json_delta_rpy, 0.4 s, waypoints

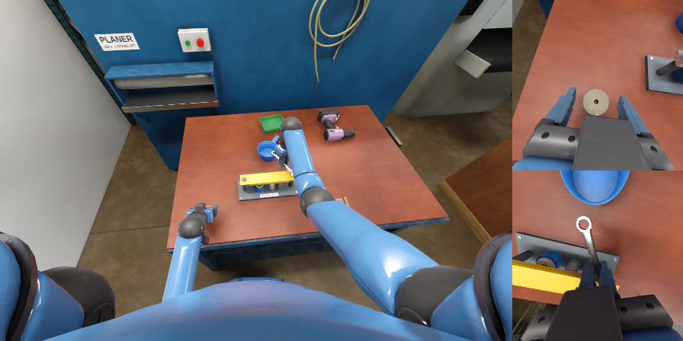R 649 -131 126, -1 1 -100, 51 -86 -2, 14. L 437 218 76, 64 5 -77, 8 -100 0, 78. Base. Head 0 55. Camera 100 2 846, 57 0 -82, 0 -100 0

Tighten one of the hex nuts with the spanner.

{"right": {"position": {"x": 10.8, "y": -21.2, "z": -0.4}, "rotation": {"roll": -0.6, "pitch": -0.6, "yaw": -16.2}, "grip": 0.00}, "left": {"position": {"x": 1.2, "y": -1.0, "z": -0.3}, "rotation": {"roll": 0.1, "pitch": 0.1, "yaw": 0.0}}, "base": {"forward": 0.2, "left": -0.4, "turn_left": 0.0}, "head": {"pan": -0.6, "tilt": 0.0}}
